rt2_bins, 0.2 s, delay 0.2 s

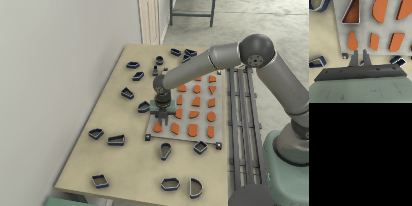R 587 -48 73, 1 0 -100, -99 -11 0, 14. Base. Camera 449 691 915, 17 -70 -69, -98 -18 -5

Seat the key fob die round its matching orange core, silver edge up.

0 127 158 126 128 128 137 221 128 128 128
